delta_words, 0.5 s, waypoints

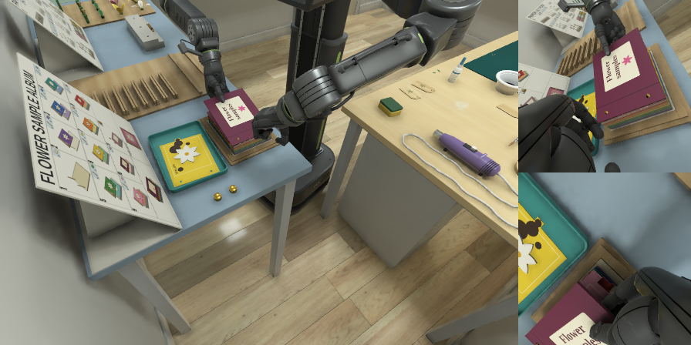R -103 491 674, 48 22 -85, -20 97 14, 0, tips 13 35 104, 18 46 105, 5 45 105, -9 36 47, -18 35 43. L 29 467 490, 0 100 0, 84 0 -55, 18, tips 14 -18 91, 14 -60 91, 6 -37 62, -8 -34 55, -18 -32 50. Base. Camera 1368, 1 77 64, 100 -1 0

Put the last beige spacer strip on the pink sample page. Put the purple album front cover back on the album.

R up 5 away 2 tipaway 2 cw 1 open 14t500491500i502508500m500509500r500499501l500500502 L right 0 open 1t500501500i500499500m500500500r500500500l500500499 B500500500
